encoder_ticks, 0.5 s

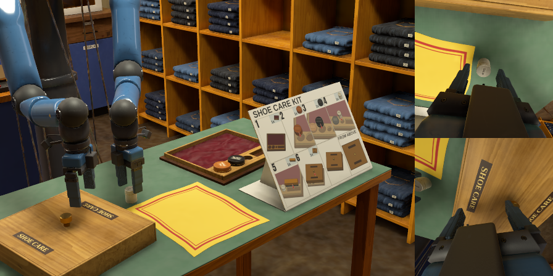R joints 3 17 88 0 -105 -45, 539 -240 113, 0 0 -100, 66 -75 0, 94. L joints -35 21 71 0 -92 -50, 477 -61 54, 0 0 -100, -100 -9 0, 62. Torso joints 782. Base. Camera 1750 -800 767, -72 59 -37, 64 77 -3
2083,2243,3047,2050,856,1541,94,1651,2287,2861,2047,998,1477,62,782,0,0,2048

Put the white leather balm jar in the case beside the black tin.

2083,2243,3046,2050,856,1541,94,1652,2292,2817,2047,1038,1476,22,782,0,0,2048
